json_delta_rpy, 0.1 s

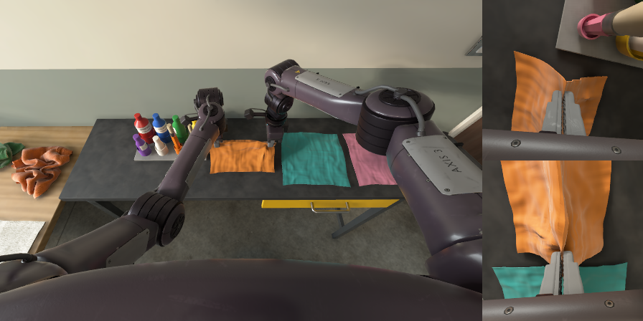R 605 -111 936, 0 0 -100, 100 1 0, 2. L 603 90 936, 0 0 -100, 99 14 0, 2. Base. Head 0 57. Camera 128 0 1568, 53 0 -85, 0 -100 0

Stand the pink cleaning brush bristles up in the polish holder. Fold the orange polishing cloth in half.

{"right": {"position": {"x": 4.2, "y": -0.2, "z": 9.1}, "grip": 0.04}, "left": {"position": {"x": 5.0, "y": -0.7, "z": 8.5}}}
